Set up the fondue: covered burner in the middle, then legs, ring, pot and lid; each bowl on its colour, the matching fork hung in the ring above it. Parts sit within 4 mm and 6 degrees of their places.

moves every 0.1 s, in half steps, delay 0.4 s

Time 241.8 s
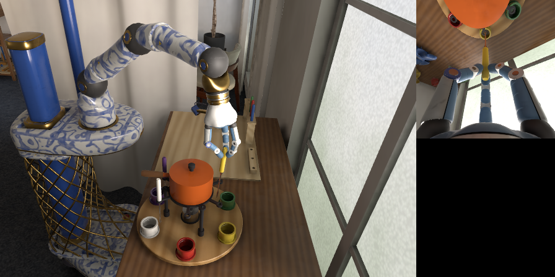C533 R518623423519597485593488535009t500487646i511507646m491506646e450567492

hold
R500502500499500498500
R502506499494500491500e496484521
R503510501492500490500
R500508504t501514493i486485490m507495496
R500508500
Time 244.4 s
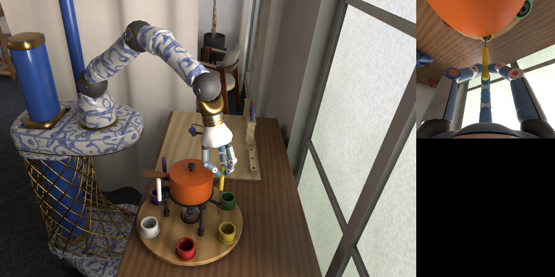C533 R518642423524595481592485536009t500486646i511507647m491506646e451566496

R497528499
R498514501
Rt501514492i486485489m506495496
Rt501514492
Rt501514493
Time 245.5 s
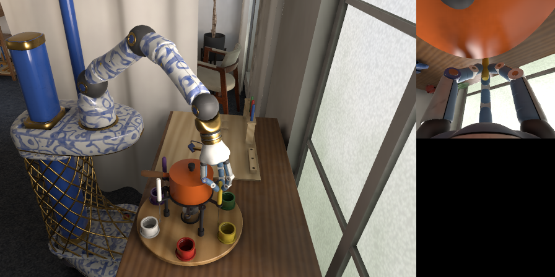C533 R517654424523595481592485536009t500486646i511507647m490505646e452569495

Rt500498500i502501500m498501500
Ri503501500m497502500
R500496500t500498500i504502500m495503501
R500476500t500497500i504502500m494503501
R501454502t500497500
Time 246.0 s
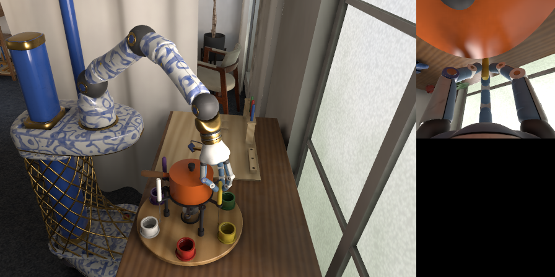C533 R517654424523595481592485536015t500483646i513508646m488506645e452569495

R502444516
R508448536500498500500m499501500
R515460568500496500500
R522472590500492500500
R527484603502488499500
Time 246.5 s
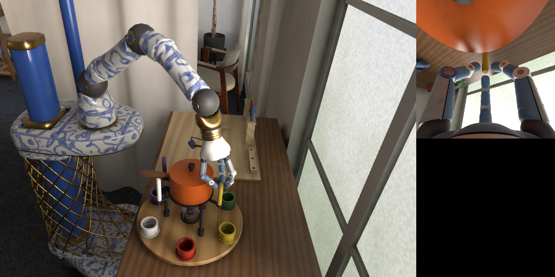C533 R517647424524595481592485536025t500479646i518510646m482510646e451566497

R530492606502486499500e494474554
R531498604502484499500e496480554
R534502605500482500500
R536504604499482498500
R534504605501482497500
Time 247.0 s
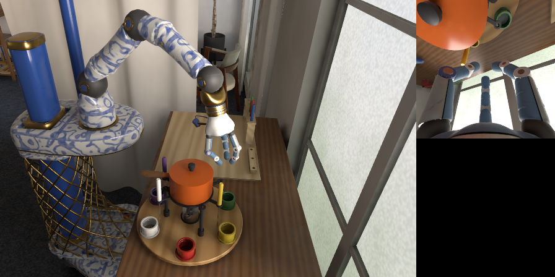C533 R522639445526595482589484542026t500479646i518511647m482510646e448557510

R534502605501482497500
R533504603499484498500
R534502605499484498500
R533502608499482498500
R534502605501482497500
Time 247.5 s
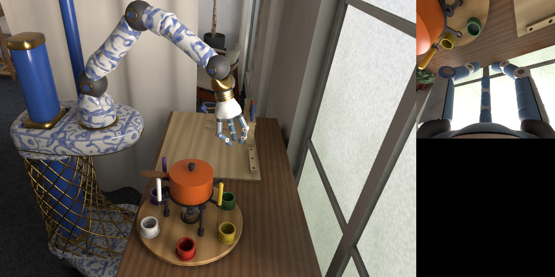C533 R531640473529595487581482556026t500479646i518511647m482510646e446554521

R533504603501484497500
R533504603499484498500
R533504603498484496500
R534504605498482496500
R533504603498484496500e513516542
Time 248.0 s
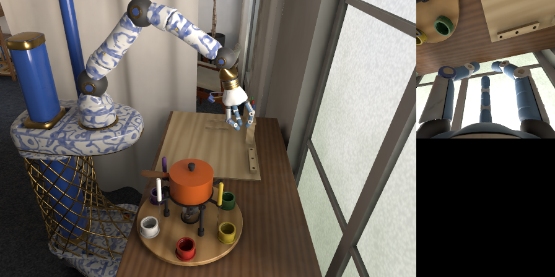C533 R540641501533594491572481567026t500479646i518511647m482510646e447554530

R534502605498484496500e514520544
R532504606498484496500e517522541
R534504605500486496500e518526540
R535506602500488496500
R535512602499492498500
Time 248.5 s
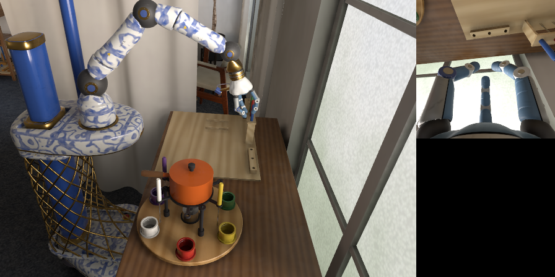C533 R549642528536593494560481577026t500479646i518511647m482510646e450558541

R535518596499496498500
R531520576
R524518553
R513510527
hold
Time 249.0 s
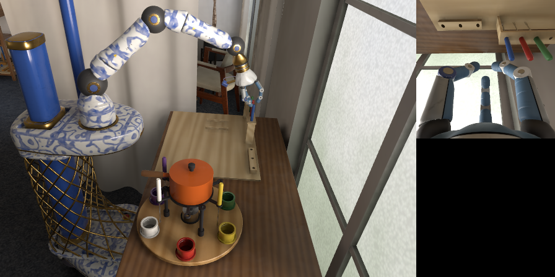C533 R558644556538592497552481583026t500479646i518511647m482510646e456568552

R500500500
hold
R500502500
R496520502
R494540502t500502500i498499500m502499500
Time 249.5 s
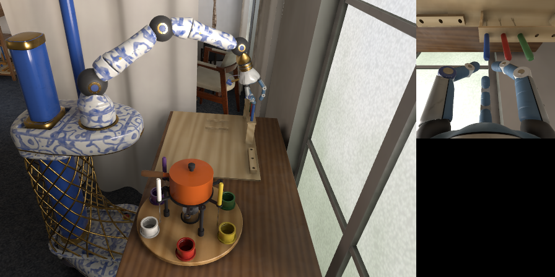C533 R562647566539592497551481584026t500479646i518511647m482511646e459573555

R494550502t500504500i496497500m504498500
R498544501t500504500
R500528500t500504500i496497500m504498500
Rt500504500i495498500m504498500
Rt500504500i495498500m504498500
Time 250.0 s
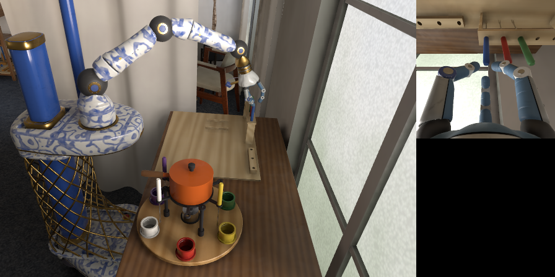C533 R562653566539592497551480584025t500480646i518510647m482510646e459574556

Rt500502500i499500500m504497500
Rt500499500m504497500
Rt500501500i498498499m501499500
Rt500507497i490493495m507496496
Rt500513494i484491491m512494492
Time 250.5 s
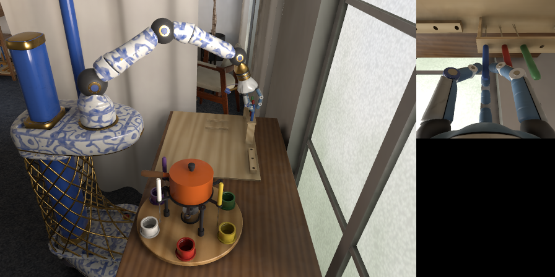C533 R562658566539592497551480584013t500485647i512508647m488507647e460575556

Ri485491491m512493492
hold
Ri487490492
hold
Rm511494493
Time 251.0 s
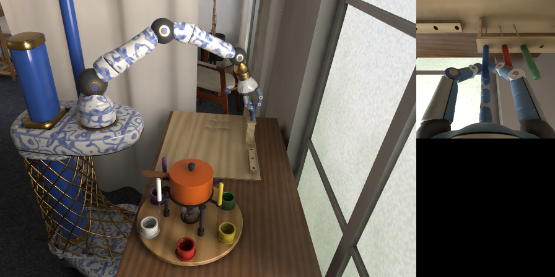C533 R561658566539592497551480584009t500486646i511507647m490506646e460575556

R497496499
R483478500
R470456501
R470434501
R479422502
R486414502
R487412501
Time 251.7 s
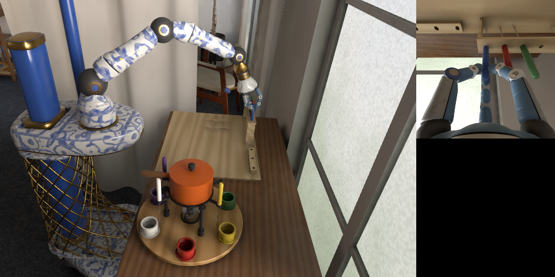C533 R559655566539592497551480584009t500486646i511507646m491505645e457571556

R486410502i488489492m509495495
R487418499t500512494i487489491m510494494
R484434492t500511495i488489492m509495495
R481452480t500512494i487489491m510494494
R470476452501504502500
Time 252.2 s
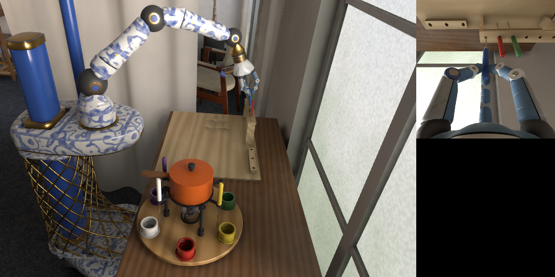C533 R554634567540592498551480584009t500486646i511507646m491505645e450562554

R459490426502508504500e462462475
R450496408502512506500e460462471
R443498402503516507500t500513494i486488491m511494494
R445500402503518507500t500514492i485487489m513493492
R445500402501516508500t500516492i483486488m514492491
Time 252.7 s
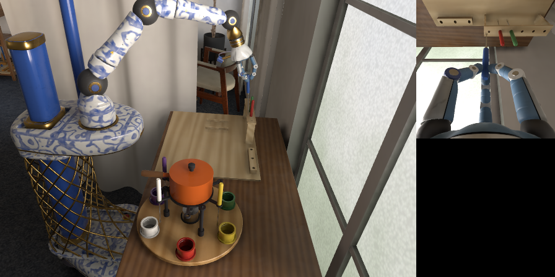C533 R548621560539592497553480583009t500486646i511507646m491505645e442554549

R444500400501516508500
R443500398500518506500
R444500400500518506500
R444500400500518506500
R444500400500518506500
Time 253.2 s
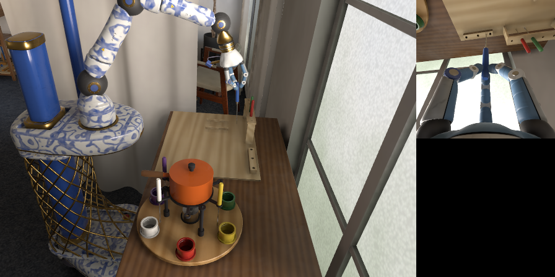C533 R534621534533594495564481574008t500487646i511507646m491505645e432546539

R444500400500518506500
R445500402500516506500
R445502402500516506500
R445502402500516506500i483485488
R446502403500516506500
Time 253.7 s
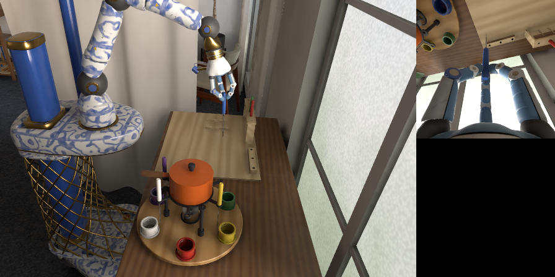C533 R519621507528596491576484562008t500487646i511507646m491505645e424541531

R445504402500512504500
R449506406499508503500
R458506422e504502488
R468508444
R482506471
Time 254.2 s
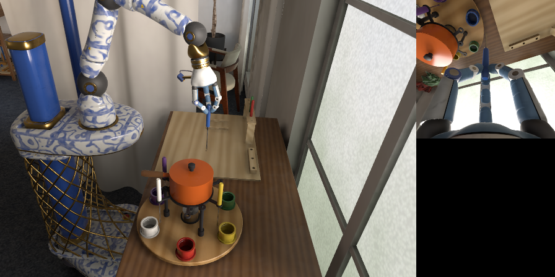C533 R505622481522597488585487551008t500487646i511507646m491505645e421540525

hold
Rt501516491i483484487m513492492
hold
hold
hold
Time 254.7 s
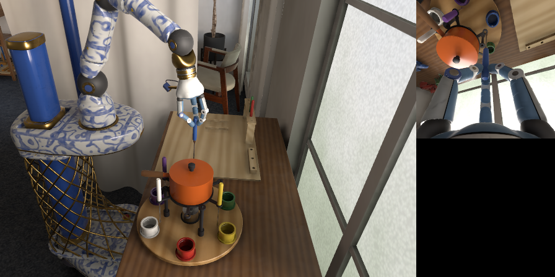C533 R496623466521597488586488549008t500487646i511507646m491505645e422541523

R502502499
R504506498499500498500
R503510497t501516491i484484488m512492493
R501510497497500499500
R501510497
R500510500
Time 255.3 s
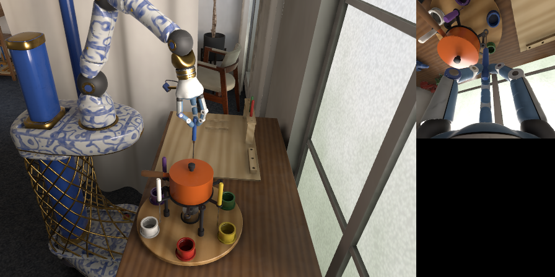C533 R496624466521597487586488549008t500487646i511507646m491505645e422541523

R500510500
R500508500
R500508500
R500510500
R500510500
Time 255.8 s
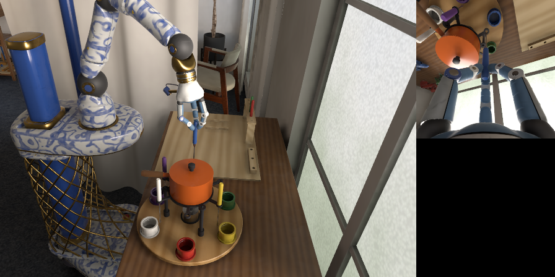C533 R497626465522597486586488549008t500486646i511507646m491505645e423541523

R500510500
R500510500t501516490m511493493
R500508500t501517490
Rt501517491
hold
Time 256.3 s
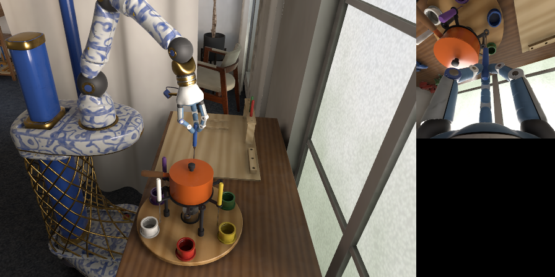C533 R497629465521597486586488549008t500486646i511507646m491505645e424541523

Rt501516491
Rt501517491i483484487m510493494
R500508500t501517491
R498524501t501517491
R498540501t501517491
R500548500t501517491
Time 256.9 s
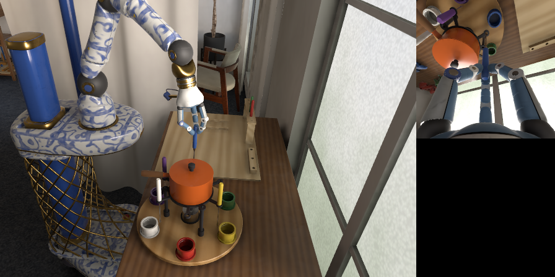C533 R497630465522597486586488549008t500486646i511507646m491505645e424541523

R499552503t501517491
R499554503t501517491
R498554501t501517491
R500552500t501517491
R498544501t501517491
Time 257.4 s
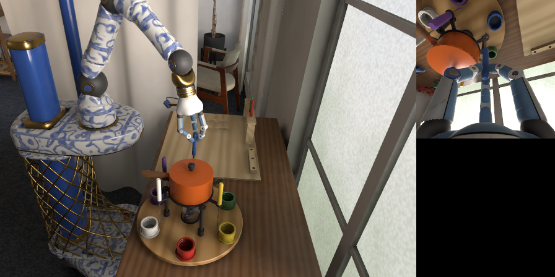C533 R497641466521597486586488549008t500486646i511507646m491505645e428543522

R499532503t501517490
R499520503t501517490
Rt501517490m509493494
Rt501517491
Rt501517491i484484488
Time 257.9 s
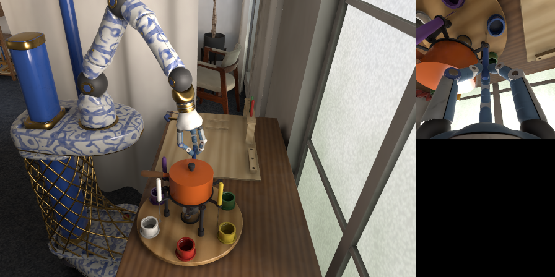C533 R496653466521597486586488549008t500486646i511507646m491505645e434546520

Rt501517491
Rt501509496i491491495m505497498
Rt500500499i499500500m501500500
Rt500499500i501500500m499500500
Rt500499499i501501499m499501499
Rt500499499i502501499m498501499
Rt500498500m497501500
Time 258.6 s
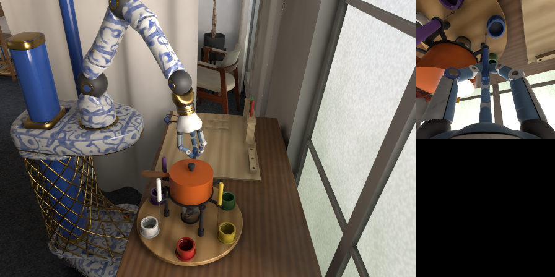C533 R496654466522597486586488549010t500486646i511507647m491505646e434546520

Rt500498500i502501500m498501500
Ri502501500m497502500
R500486500t500496500i505502500m494504501
R500464500
R504446509
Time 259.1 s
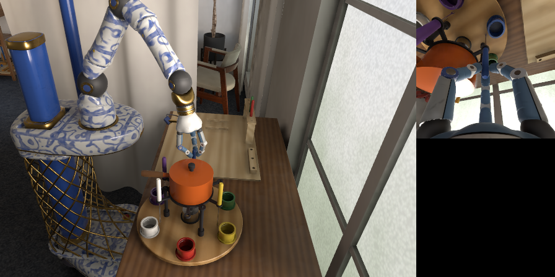C533 R496654466522597486586488549016t500483646i514509646m488506645e434546520

R512442525
R526450552502498499500
R537464576501494497500
R546478591499490498500
R551488598499488498500e502500536
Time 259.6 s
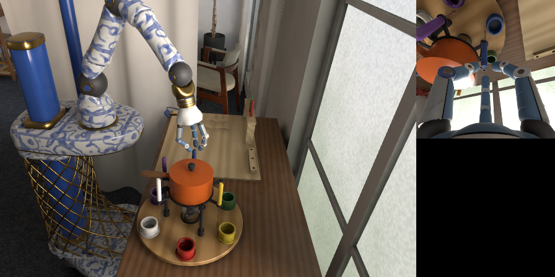C533 R497645468522597486586488549026t500479646i518511646m482510646e429544522

R553496599501486497500
R553502599500486496500
R553504597500486496500
R553504599500486496500
R553504597500486496500
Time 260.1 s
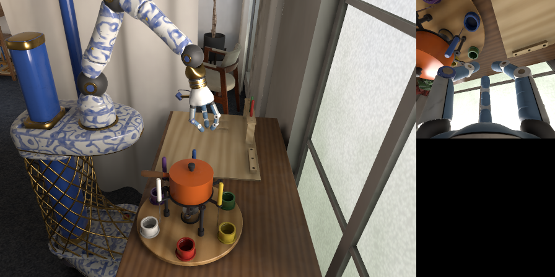C533 R509639492525596488581486556026t500479646i519511646m482510646e428543530

R553504597500486496500
R553504597500486496500
R553504597500484496500
R553504597500484494500
R553506599500486494500e528526543
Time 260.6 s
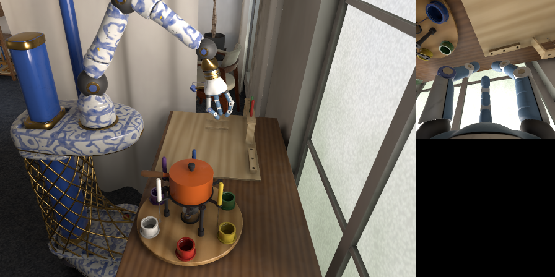C533 R523640518529595491573484566026t500479646i519511646m482510646e433546538

R553506599500486494500e530530546
R553506597498486494500
R553504597498486494500
R553504597500486494500
R553506597500488494500
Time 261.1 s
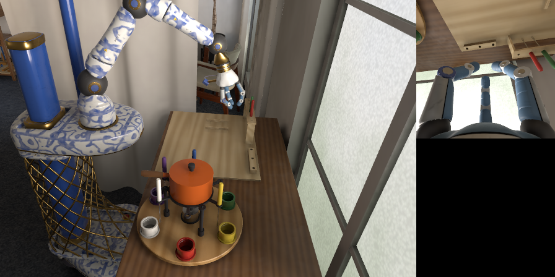C533 R537641544534594494563482575026t500479646i519511646m482510646e440552548

R554506595500490496500
R556510594500492496500
R557514593500494496500
R552518580499496498500
R544520560
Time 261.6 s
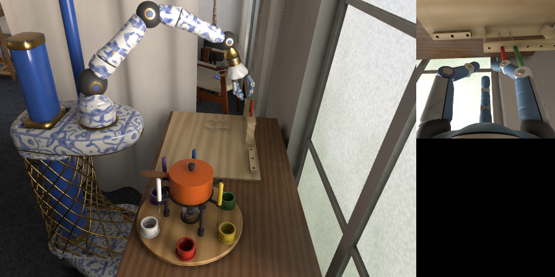C533 R551643570538593497554481582026t500479646i519511646m482510646e450564558

R531516533
R514506514
hold
hold
hold
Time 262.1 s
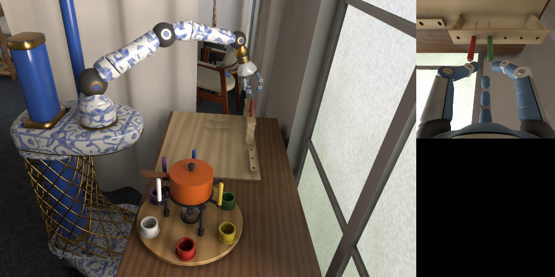C533 R563647588538592497552482584026t500479646i519511646m482510646e461584565

R499522503
R498544505t500502500i498499500m502499500
R498552505t500504500i496498500m504498500
R498544501
R497526499t500504500i496498500m504498500
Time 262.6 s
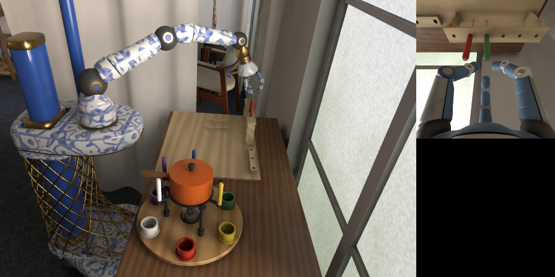C533 R563649588539592497551481584026t500479646i519511646m482510646e462585565

R500510500t500504500i496498500m504498500
Ri496498500m504498500
Rt500504500i496497500m504498500
Rt500499500i500499500m504497500
Rm504497500
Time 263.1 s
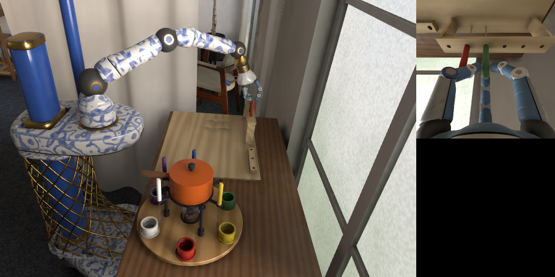C533 R563658589539592497551481584016t500484646i514508647m487508647e462587566

Rt500504498i494496497m504497497
Rt500511496i486492493m510495494
Rt500513494i484491491m511494492
Rt500511495i486491492
Rm511494493
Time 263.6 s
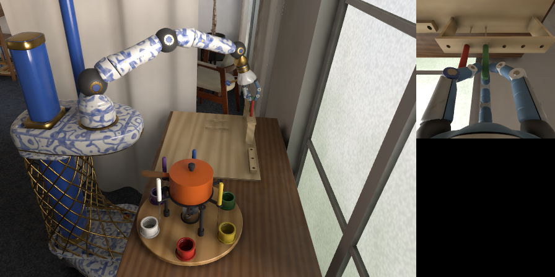C533 R563658589539592497551481584012t500484646i513507647m491505647e462587566

Ri487490492
hold
R497496499
R485480500
R471458503
R471436503
R478424500
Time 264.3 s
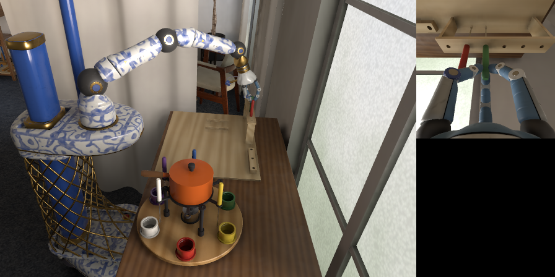C533 R563658589539592497551481584009t500486646i511508647m491505646e462587566

R485418500500500500500t500511495i487489491
R487416501
R487414501i487488491
R487418499
R487430495t500512494i486488490m511494493e486482497
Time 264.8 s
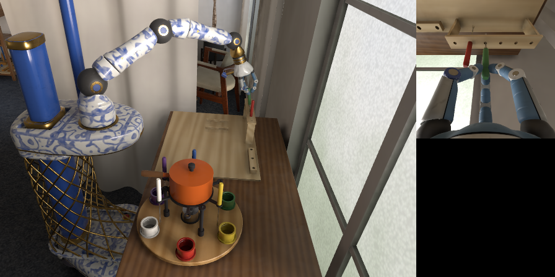C533 R557644589539592498551480584008t500486646i511508647m492505645e455575566

R484448487t500513494i485488490m512493493
R473470466501504502500i485487490
R462486440503510503500t500513493
R457494416504518505500t500514493i484487489m512493492
R458498403505524507500t500515492i483486488m514492491
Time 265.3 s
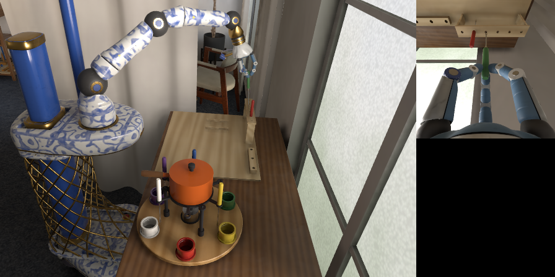C533 R554623589539592498551480584008t500486646i511507646m492505645e452569564

R466500395505530507500
R472500395506534509500i483485487
R476500393504534509500
R480500392503532507500
R478498392503532507500
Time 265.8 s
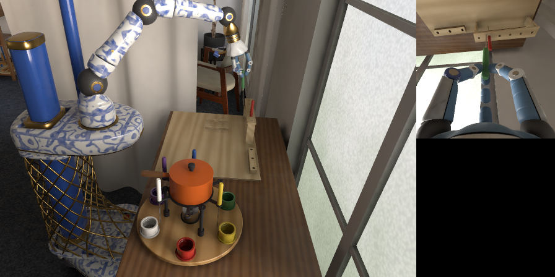C533 R544621570536593496563479575008t500486646i511507646m492505645e441556556

R478500392503534507500e498494479
R477500395502534506500
R476500393502534506500
R476498393502532506500
R478498392500532504500
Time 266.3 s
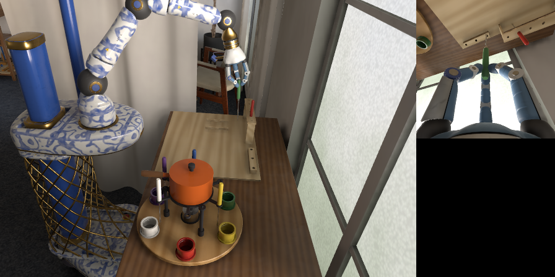C533 R538621541528596490583481552008t500486646i511507646m492504645e440552548

R479500394500532504500
R478500392500534504500
R480500392499534503500t501515492i483484488m513492492
R480500394497534503500
R478500392497534503500
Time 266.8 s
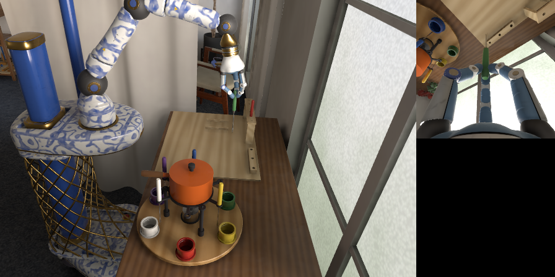C533 R532621513520597485596484524008t500486646i511507646m492504645e441551540

R479500394499532503500e525518472
R479500394498528501500
R479502394496522502500
R477506395496516502500t501516491i483484487m512493492
R478508399498510501500
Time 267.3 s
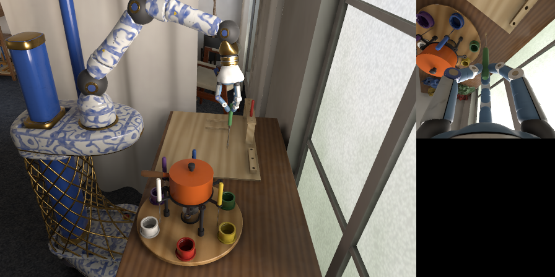C533 R526621484511597480599487494008t500486646i511507647m492504645e447554532

R483510416
R489510442499502498500
R494506470
Rt501516491m511493493
hold
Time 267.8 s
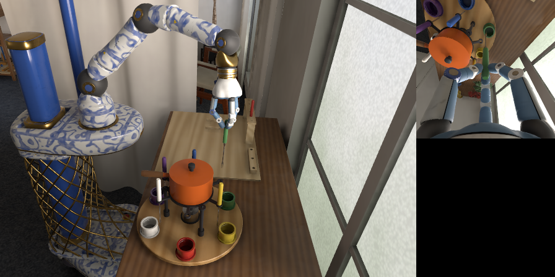C533 R521623457507597477597488478008t500486646i511507647m492504645e452559520

hold
hold
hold
R498502496
R498506494497500499500
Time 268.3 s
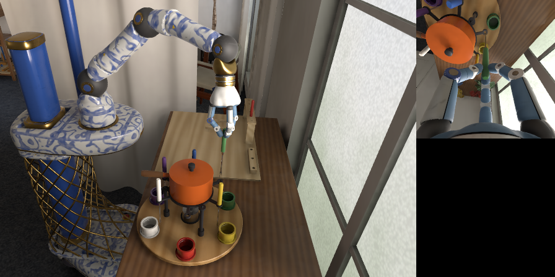C533 R520624451507597477597488478008t500486646i511507647m492504645e453560518

R498510494
R498510496t501516491m510493494
R499510498
R500508500
R498508501
R498510501
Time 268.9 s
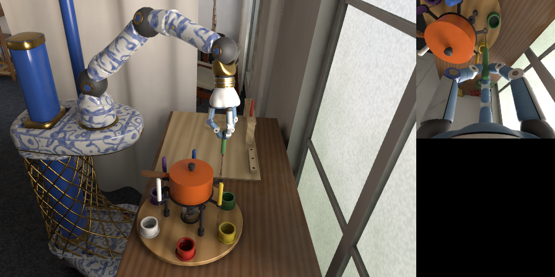C533 R519625450508597476597487478008t500486646i511507647m492504645e453560518

R500510500
R500510500
R500510500
R500510500
R500506500
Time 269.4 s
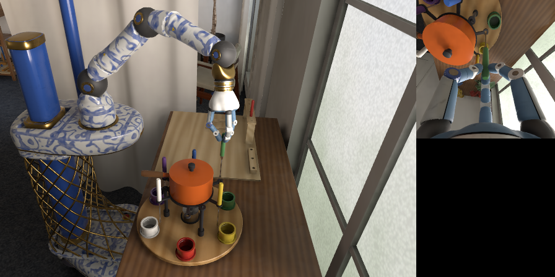C533 R519628450508597476597487478008t500486646i511507647m492504646e453560519

Rt501516491m509494494
Rt501516491
Rt501516491
R500500500t501516491
R500508500t501516491m509494495
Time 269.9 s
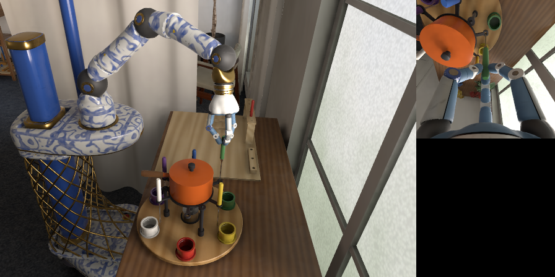C533 R519630450508597476597487478008t500486646i511507647m492504646e453560519

R498524501t501516491
R498540501t501516491i483483486
R501548502t501516491e513514505
R501554502t501516491e516516507
R500554500t501516491
R498554501t501516491
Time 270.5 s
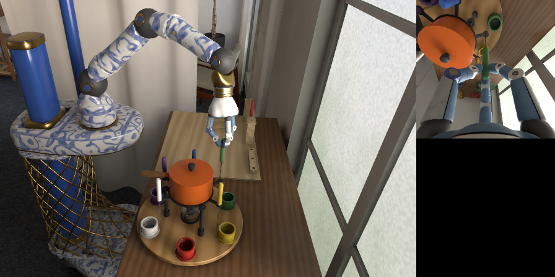C533 R519635450508597476597487478008t500486646i511507647m492505646e454561519

R498550501t501516491
R501544502t501516491m508494495
R500536500t501516491
R498522501t501516491
R498508501t501516491
